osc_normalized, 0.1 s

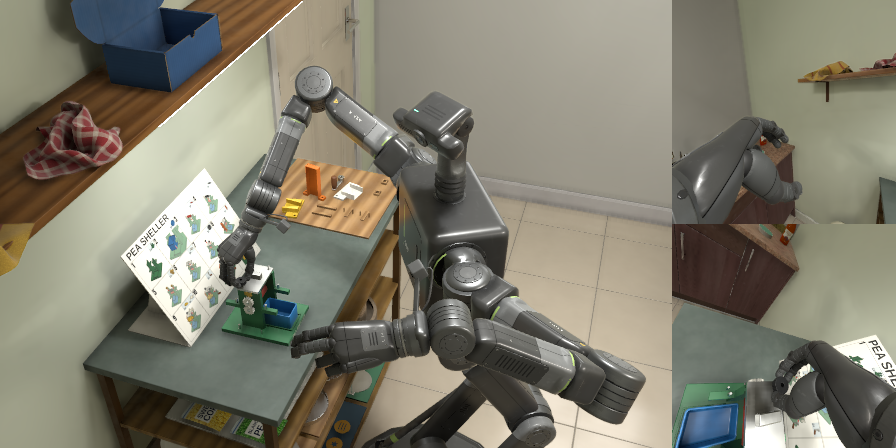R 461 -174 171, 0 0 -100, 84 54 0, 19, tips 15 29 124, 23 62 125, 6 63 125, -10 43 56, -22 42 51. L 334 421 508, 61 -45 -65, -80 -35 -50, 61, tips 15 -8 124, 24 -85 125, 6 -85 125, -10 -40 66, -21 -39 59. Base. Camera 406 1268 1382, -11 -80 -59, -99 16 -3

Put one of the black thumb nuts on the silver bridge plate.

[0.001, -0.003, -0.014, 0.000, 0.000, 0.000, 0.94, -0.011, 0.006, 0.000, 0.000, 0.000, 0.000, 0.000, 0.000, 0.000, 0.000, 0.000, 0.000, 0.000, 0.000, 0.000, 0.000, 0.000, 0.000, 0.000, 0.000, 0.000, -0.28, 0.000, 0.000, 0.000, 0.000, 0.000, 0.000, 0.000, 0.000, 0.000, 0.000, 0.000, 0.000, 0.000, 0.000, 0.000, 0.000, 0.000, 0.000]
